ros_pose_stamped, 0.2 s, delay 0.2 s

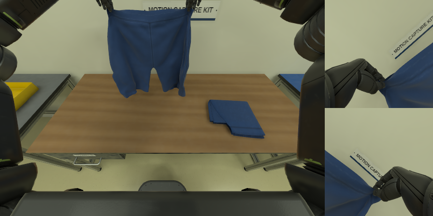R 733 -108 1347, 47 0 -88, 88 0 47, 0, tips 12 34 104, 18 43 106, 2 40 106, -10 38 102, -24 40 92. L 733 216 1346, 47 0 -88, -88 0 -47, 0, tips 13 -33 104, 19 -44 106, 4 -41 106, -11 -38 103, -24 -40 92. Base. Head 0 52. Camera 131 1 1439, 62 0 -79, 0 -100 0
right_pose: {position: {x: 0.7326, y: -0.1079, z: 1.3475}, orientation: {x: 0.685, y: 0.688, z: 0.171, w: 0.172}}
right_gripper: {position: 0.0000}
right_thumb: {thumb_x: 0.0124, thumb_y: 0.0339, thumb_z: 0.1040}
right_index: {index_x: 0.0182, index_y: 0.0427, index_z: 0.1056}
right_middle: {middle_x: 0.0016, middle_y: 0.0403, middle_z: 0.1056}
right_ring: {ring_x: -0.0104, ring_y: 0.0382, ring_z: 0.1021}
right_little: {little_x: -0.0237, little_y: 0.0400, little_z: 0.0918}
left_pose: {position: {x: 0.7334, y: 0.2163, z: 1.3463}, orientation: {x: -0.686, y: 0.686, z: -0.171, w: 0.169}}
left_gripper: {position: 0.0000}
left_thumb: {thumb_x: 0.0131, thumb_y: -0.0327, thumb_z: 0.1041}
left_index: {index_x: 0.0187, index_y: -0.0438, index_z: 0.1060}
left_middle: {middle_x: 0.0043, middle_y: -0.0411, middle_z: 0.1065}
left_ring: {ring_x: -0.0106, ring_y: -0.0384, ring_z: 0.1026}
left_little: {little_x: -0.0236, little_y: -0.0403, little_z: 0.0916}
base: {forward: 0.0000, left: 0.0000, turn_left: 0.000}
head: {pan: 0.000, tilt: 0.900}

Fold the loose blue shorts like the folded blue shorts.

right_pose: {position: {x: 0.7323, y: -0.1081, z: 1.3479}, orientation: {x: 0.684, y: 0.688, z: 0.171, w: 0.172}}
right_gripper: {position: 0.0001}
right_thumb: {thumb_x: 0.0174, thumb_y: 0.0639, thumb_z: 0.0869}
right_index: {index_x: 0.0153, index_y: 0.0239, index_z: 0.0963}
right_middle: {middle_x: 0.0043, middle_y: 0.0313, middle_z: 0.1000}
right_ring: {ring_x: -0.0103, ring_y: 0.0379, ring_z: 0.1020}
right_little: {little_x: -0.0235, little_y: 0.0405, little_z: 0.0918}
left_pose: {position: {x: 0.7330, y: 0.2165, z: 1.3468}, orientation: {x: -0.686, y: 0.686, z: -0.171, w: 0.170}}
left_thumb: {thumb_x: 0.0169, thumb_y: -0.0634, thumb_z: 0.0879}
left_index: {index_x: 0.0157, index_y: -0.0237, index_z: 0.0960}
left_middle: {middle_x: 0.0044, middle_y: -0.0300, middle_z: 0.1005}
left_ring: {ring_x: -0.0106, ring_y: -0.0385, ring_z: 0.1026}
left_little: {little_x: -0.0235, little_y: -0.0403, little_z: 0.0916}
head: {pan: -0.002, tilt: 0.900}
